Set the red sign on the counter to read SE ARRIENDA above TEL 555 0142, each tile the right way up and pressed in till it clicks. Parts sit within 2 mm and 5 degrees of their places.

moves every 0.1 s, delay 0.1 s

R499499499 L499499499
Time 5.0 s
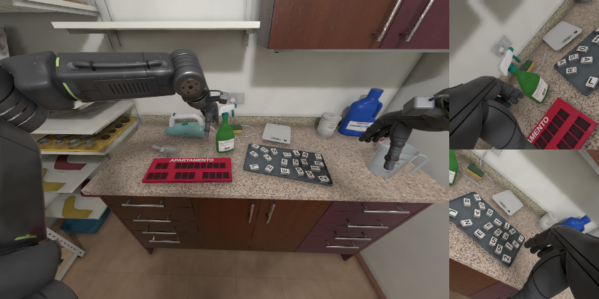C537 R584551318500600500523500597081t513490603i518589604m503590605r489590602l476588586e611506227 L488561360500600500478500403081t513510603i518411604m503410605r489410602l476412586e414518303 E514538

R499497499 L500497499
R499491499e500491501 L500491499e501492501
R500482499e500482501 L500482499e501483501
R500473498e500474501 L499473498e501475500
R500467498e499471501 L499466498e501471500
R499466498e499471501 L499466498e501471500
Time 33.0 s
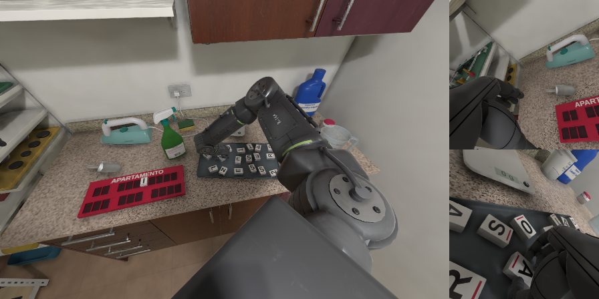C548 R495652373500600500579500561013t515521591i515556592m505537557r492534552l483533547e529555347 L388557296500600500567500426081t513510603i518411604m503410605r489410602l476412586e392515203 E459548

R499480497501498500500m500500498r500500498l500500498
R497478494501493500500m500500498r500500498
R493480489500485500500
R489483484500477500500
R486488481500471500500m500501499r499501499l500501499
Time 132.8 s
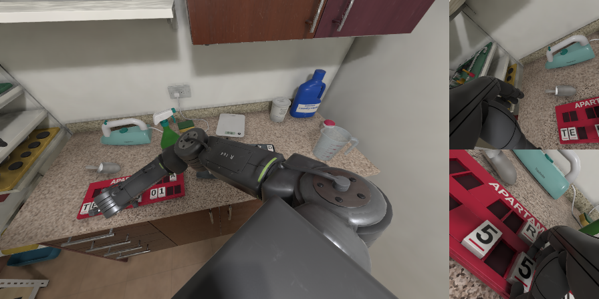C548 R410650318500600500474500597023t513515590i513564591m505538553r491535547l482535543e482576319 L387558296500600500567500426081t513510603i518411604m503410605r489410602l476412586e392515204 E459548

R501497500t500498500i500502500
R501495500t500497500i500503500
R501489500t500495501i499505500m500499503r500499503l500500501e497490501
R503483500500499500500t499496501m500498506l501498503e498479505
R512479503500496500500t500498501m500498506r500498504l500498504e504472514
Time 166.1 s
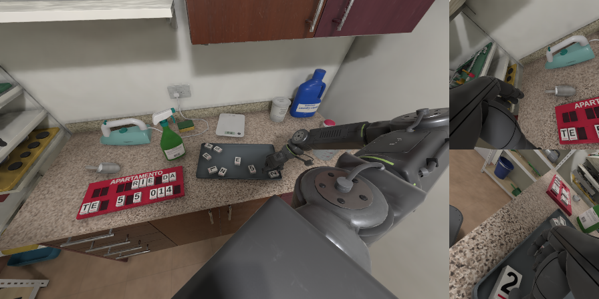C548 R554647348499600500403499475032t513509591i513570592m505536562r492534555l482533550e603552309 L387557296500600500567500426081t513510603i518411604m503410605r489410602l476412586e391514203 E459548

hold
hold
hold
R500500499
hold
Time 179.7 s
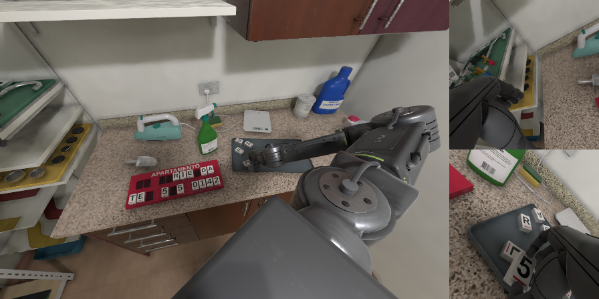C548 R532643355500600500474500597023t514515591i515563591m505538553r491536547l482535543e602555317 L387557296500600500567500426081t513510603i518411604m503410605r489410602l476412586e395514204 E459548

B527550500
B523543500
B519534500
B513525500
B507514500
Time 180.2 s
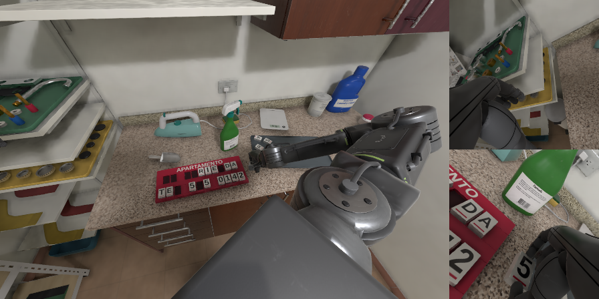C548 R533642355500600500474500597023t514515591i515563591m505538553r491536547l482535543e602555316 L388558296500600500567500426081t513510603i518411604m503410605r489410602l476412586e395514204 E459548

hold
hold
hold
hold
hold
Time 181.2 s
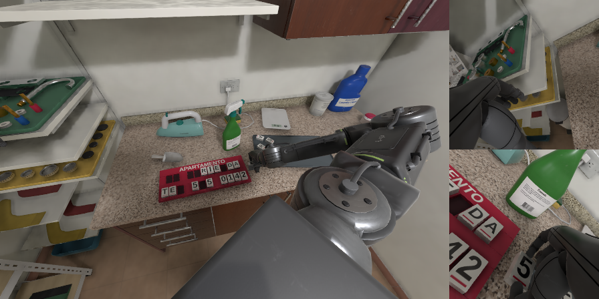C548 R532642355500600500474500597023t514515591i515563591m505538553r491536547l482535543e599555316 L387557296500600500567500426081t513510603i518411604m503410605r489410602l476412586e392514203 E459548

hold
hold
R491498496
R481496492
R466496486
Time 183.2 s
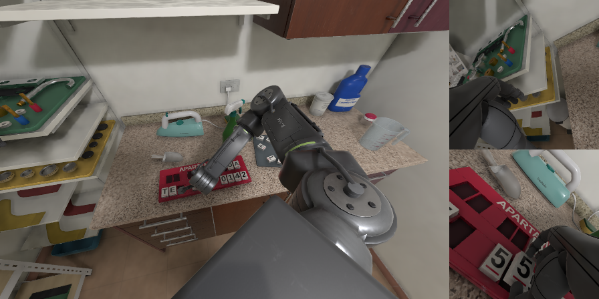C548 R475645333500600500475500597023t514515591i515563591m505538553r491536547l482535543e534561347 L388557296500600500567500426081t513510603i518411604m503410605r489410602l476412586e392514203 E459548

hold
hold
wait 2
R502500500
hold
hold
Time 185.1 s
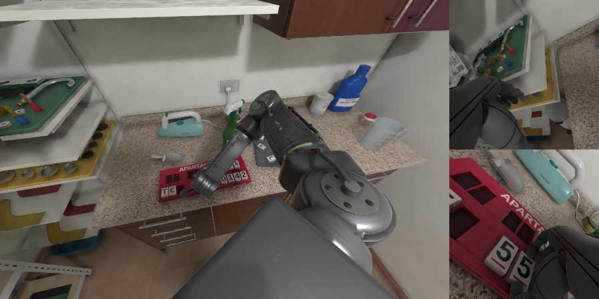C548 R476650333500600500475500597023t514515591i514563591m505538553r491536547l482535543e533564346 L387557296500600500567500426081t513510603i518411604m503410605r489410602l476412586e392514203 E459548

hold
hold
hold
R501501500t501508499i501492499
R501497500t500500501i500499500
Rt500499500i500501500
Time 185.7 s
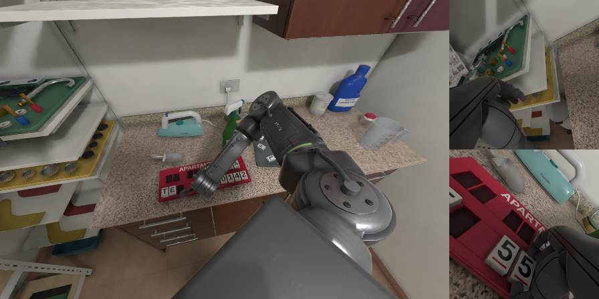C548 R475650333500600500475500597023t514515590i514564591m505538553r491536547l482535543e533564347 L387557296500600500567500426081t513510603i518411604m503410605r489410602l476412586e392514203 E459548

R501497499t499498500i500502500
R501497499t500498499i500502500
R501495499t499497500i499503500
R501490499t499495501i499504500m500499503r500500501l500498502e500492501
R502483500t499496501m500499506r500499505l500499502e501485502
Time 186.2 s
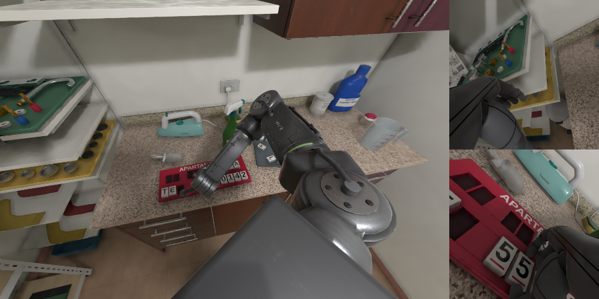C548 R476648333500600500475500597029t513511590i514568591m505537554r491536547l482535543e533563346 L387557296500600500567500426081t513510603i518411604m503410605r489410602l476412586e392514203 E459548

R509479502500502500500m500499506l501498505e508482502
R520480506500504500500m500500505r500499503l501499503e518480502
R535485512500507500500m500500504r500500502e533484500
R549491517500510500500r500500502l500500501e549489497
R559496520500512500500e561494492
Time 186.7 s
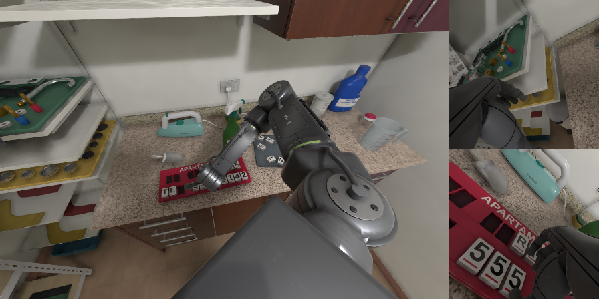C548 R483642336500600500480500598032t513509591i513570591m505537561r491534553l482533547e539557347 L388558296500600500567500426081t513510603i518411604m503410605r489410602l476412586e392514203 E459548

R566499522500513500500r500500502l500500501e573500484
R568500523500514500500l500500501e580507474
R569500523500514500500l500500501e583510464
R569500524500515499500l500500501e577508458
R570499524501515499500r500499501
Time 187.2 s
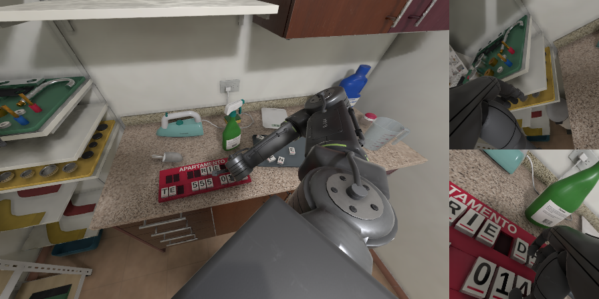C548 R510641346499600499499501600032t513509591i513570591m505537562r491534555l482533549e570558340 L387557296500600500567500426081t513510603i518411604m503410605r489410602l476412586e392514203 E459548

R570499525501515499500l501500501
R569500524501514500500
R569503524500514500500
R569505524500514500500
R569507524500515499500
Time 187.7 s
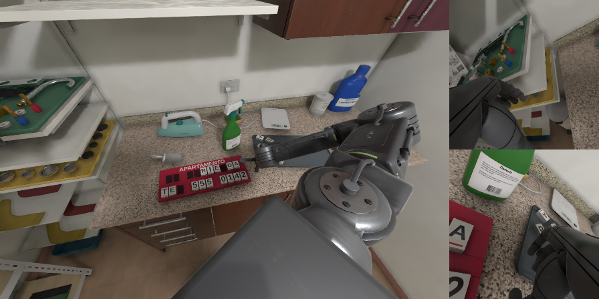C548 R539642357499600500520501598032t513509591i513570591m505537562r491533556l482533550e594556321 L387557296500600500567500426081t513510603i518411604m503410605r489410602l476412586e391514203 E459548

R568508523501514499500
R562508521501513499500
R554509518501511500500
R540509513501509500500
R528508509500506500500
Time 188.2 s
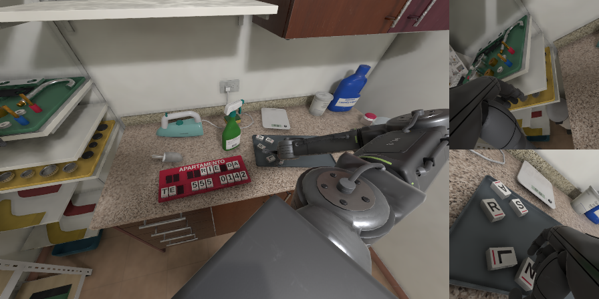C548 R565646367500600500538500592032t513509591i513570591m505537562r491533556l482533550e602554310 L387557296500600500567500426081t513510603i518411604m503410605r489410602l476412586e391514203 E459548

R515505504
hold
R501500499
hold
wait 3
R499499498
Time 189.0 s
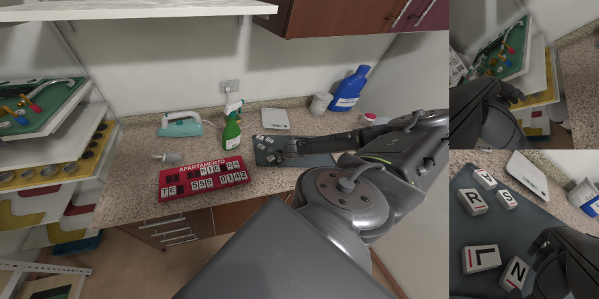C548 R570648369500600500542500591032t513509591i513570591m505537562r491533556l482533550e603553310 L387557296500600500567500426081t513510603i518411604m503410605r489410602l476412586e391514203 E459548

hold
hold
R499499499
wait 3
R500506498t501505499i500495500
R501511498
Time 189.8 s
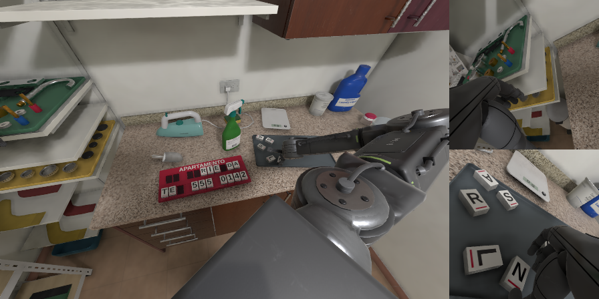C548 R570648369500600500542500591031t513509591i513570591m505537562r491533556l482533550e603553310 L387557296500600500567500426081t513510603i518411604m503410605r489410602l476412586e391514203 E459548

R501511498i500495500
Rt500504500i500495500
R500501499i500495500
Rt500501500i500498499
Rt500507499i501493498m500500498r500500498l500500499
Rt501513497i502487495m500500497l500500498
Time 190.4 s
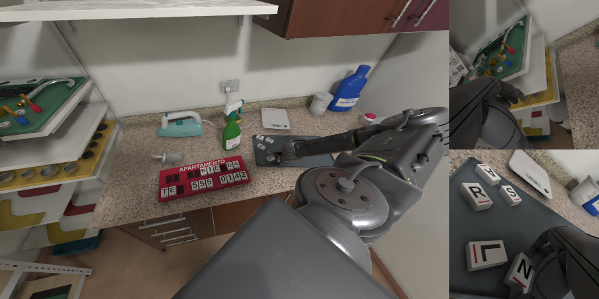C548 R570651369500600500542500591023t513514590i514563591m505537562r491533556l482533550e601554312 L387557296500600500567500426081t513510603i518411604m503410605r489410602l476412586e391514203 E459548

Rt501515497i502486495r500500497
Rt502515496i503485494m500500497l501500498
Rt502516496r500500498l501500498
Rm500500497r500500498
R500496499r500500498l500500498
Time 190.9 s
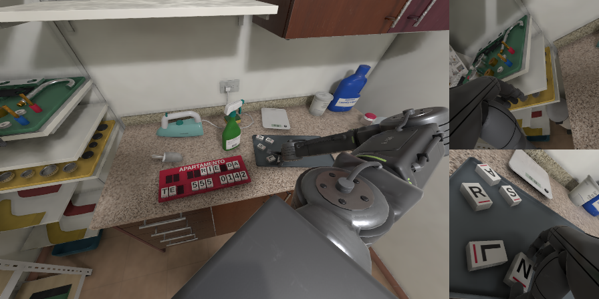C548 R570651369500600500542501591022t513515591i515563591m505537558r492533552l483533547e601554312 L387557296500600500567500426081t513510603i518411604m503410605r489410602l476412586e391514203 E459548

R500487499
R495480498501499500500m500500498r500500498l500500498
R487477496501497500500
R473480494501493500500
R458482492500489500500t501516495i501485495m500501498r500501498l500501499
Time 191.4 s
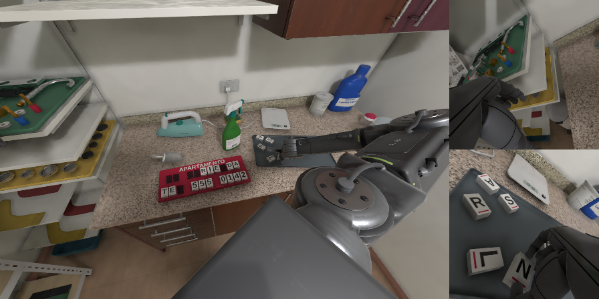C548 R567645368500600500540500592022t514515591i515562591m505537555r492533550l482533544e603553309 L387557296500600500567500426081t513510603i518411604m503410605r489410602l476412586e391514203 E459548

R445487490500485500500
R437492489500483500500
R433496488500482500500
R431499487500481500500
R431499487500481500500
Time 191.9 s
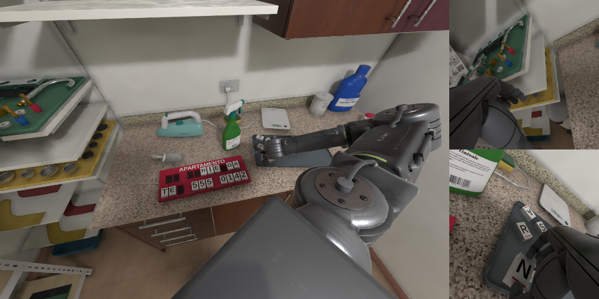C548 R544641364500600500519500598023t514515591i514563592m505538553r492534548l482534544e599554316 L387557296500600500567500426081t513510603i518411604m503410605r489410602l476412586e391514203 E459548

R431499487500481500500
R431500487500481501500
R431501487500481501500
R435504488500482501500e456509533
R441506489500484500500e457509529
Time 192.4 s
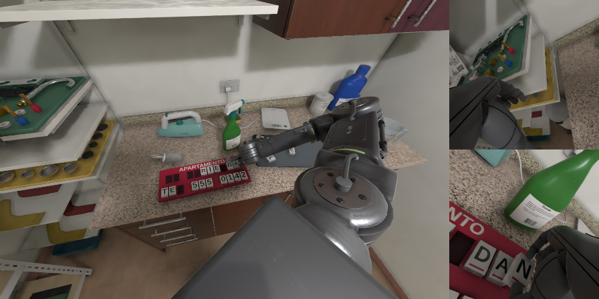C548 R515642359500600500491500600023t514515591i514563592m505538553r492534548l482534544e584559330 L387557296500600500567500426081t513510603i518411604m503410605r489410602l476412586e392514203 E459548

R453507491500487500500e462506523
R466507493500491500500e471508515
R479505495500494501500e482504509
hold
hold
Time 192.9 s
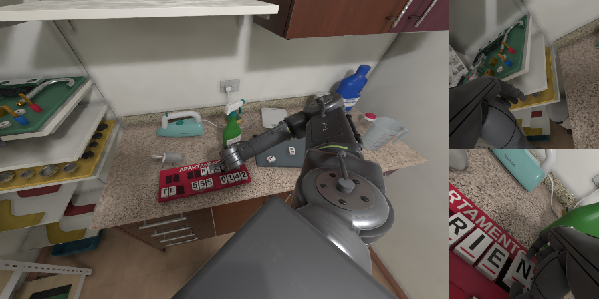C548 R498645356500600500475500597023t514515591i514563592m505538553r492534548l482534544e570562339 L387557296500600500567500426081t513510603i518411604m503410605r489410602l476412586e392514203 E459548

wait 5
R501499499
hold
hold
hold
R501503499500499500500
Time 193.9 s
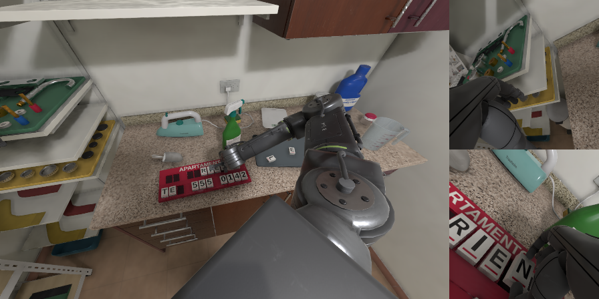C548 R498645356500600500475500597023t514515591i514563592m505538553r492534548l482534544e569562339 L387557296500600500567500426081t513510603i518411604m503410605r489410602l476412586e392514203 E459548

R501507499
R501509499
R500509499500499500500
R500508499
R500508499
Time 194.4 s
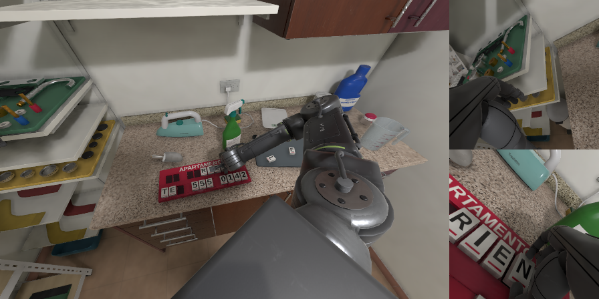C548 R498648356500600500474500597023t514515591i514563592m505538553r492534548l482534544e569563340 L387557296500600500567500426081t513510603i518411604m503410605r489410602l476412586e392514203 E459548

R500508499
R500507499
R500506499
hold
hold
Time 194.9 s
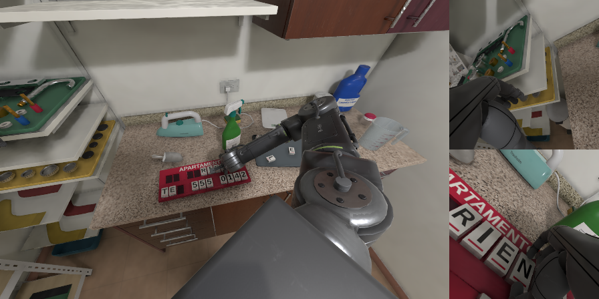C548 R498650357500600500474500596023t514515590i513563591m505538553r492534548l482534544e567564341 L387557296500600500567500426081t513510603i518411604m503410605r489410602l476412586e391514204 E459548

hold
R501501500t500508498i501491498
R501498500t500500501i500499500
R501497500t500499500i500501500
Rt499498500i500502500
R500497499t500498499i500502500
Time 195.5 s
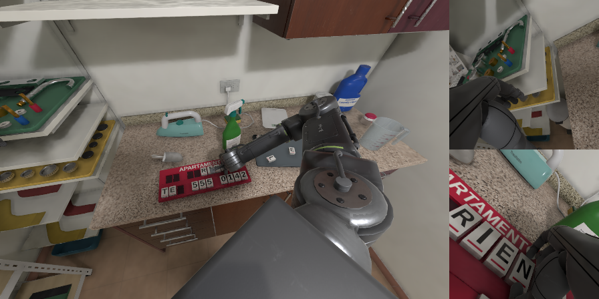C548 R498649356500600500474500596024t514514591i513564591m505538553r492534548l482534544e568564340 L387557296500600500567500426081t513510603i518411604m503410605r489410602l476412586e392514203 E459548

R500496499t499497500i499503500
R500490498t499495502i499505501m500499503r500500502l500499502
R502483499t499496501i499504500m500499506r500500503l501498502
R510479501500501500500m500499506l500499504
R522480506500503500500i500501500m500500505r500500505
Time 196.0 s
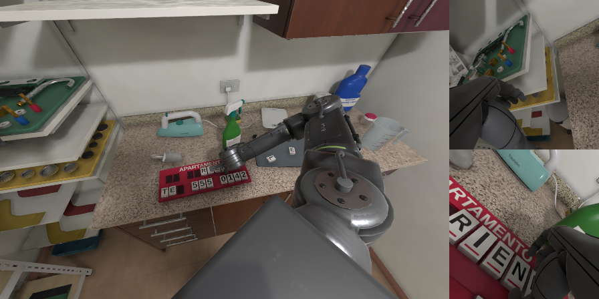C548 R498646356500600500474500596032t512509592i513569592m505536557r492534550l482533545e569563339 L387557296500600500567500426081t513510603i518411604m503410605r489410602l476412586e392514203 E459548

R538486511500505500500m500500504l500500502
R553493515500507500500l501500501
R565497519501508500500r500500502l501500501
R571499520501509500500l500500502
R574500521500510500500
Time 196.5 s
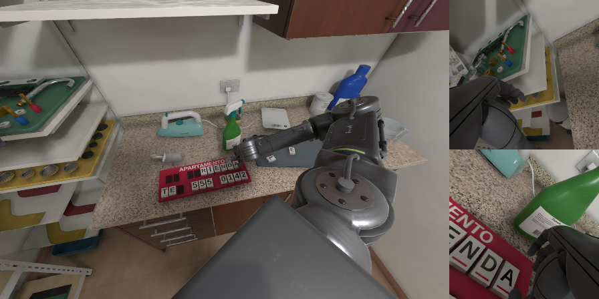C548 R517641362500600500482500598032t512508591i513570592m505536562r492534555l482533548e584559331 L387557296500600500567500426081t513510603i518411604m503410605r489410602l476412586e392514203 E459548

R575500522500510500500
R575499522500510499500e530490462
R575499522500510499500e525493465
R575501522500510500500
R575505522500510500500
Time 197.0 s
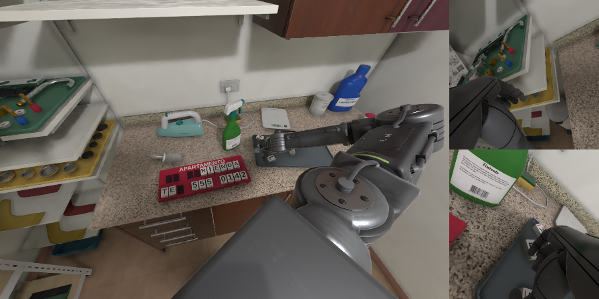C548 R548641372500600500496500600032t512508591i513570592m505536562r492534556l482533550e599554315 L387557296500600500567500426081t513510603i518411604m503410605r489410602l476412586e391514203 E459548

R575507522501510500500
R574508521501510499500
R568509519501509499500
R559509516501508499500
R544509512500506499500
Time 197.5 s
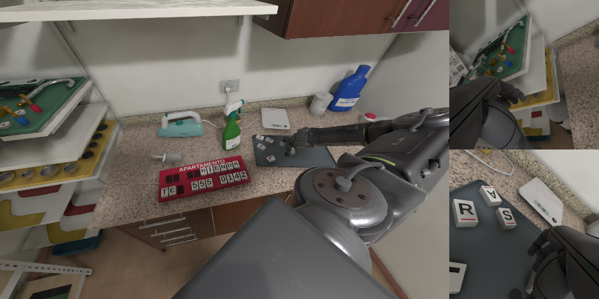C548 R581646383500600500511500599032t512508591i513570592m505536562r492534556l482533550e603551309 L387558296500600500567500426081t513510603i518411604m503410605r489410602l476412586e391514203 E459548

R530507508500504500500
R516505504
hold
hold
hold
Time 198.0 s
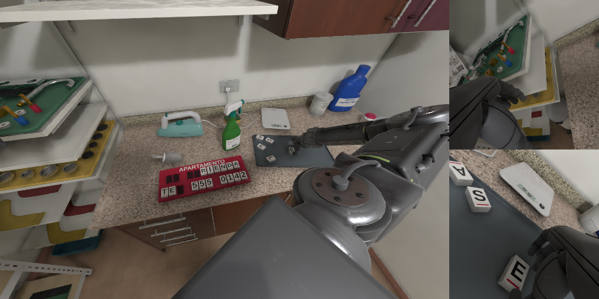C548 R589648385499600500514500599032t512508591i513570592m505536562r492534556l482533550e602552311 L387558296500600500567500426081t513510603i518411604m503410605r489410602l476412586e391514203 E459548

hold
hold
R499499499
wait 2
R499505498t501505499i501495499
R499511499
R499511499
Rt500505500i500495500
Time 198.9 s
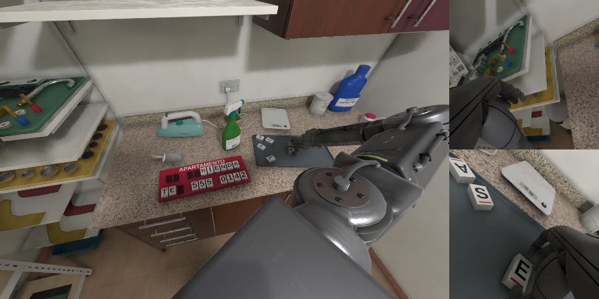C548 R588650385500600500514500599026t513512590i513566591m505536562r492534556l482533550e601553312 L387558296500600500567500426081t513510603i518411604m503410605r489410602l476412586e391514203 E459548

Rt500504500i500495500
Rt500499500i500500501
Rt501504499i501495498m500500499r500500499l500500499
Rt501510498i502489496m500500497r500500497l501500498
Rt501515496i502485494
Rm500500497l501501498
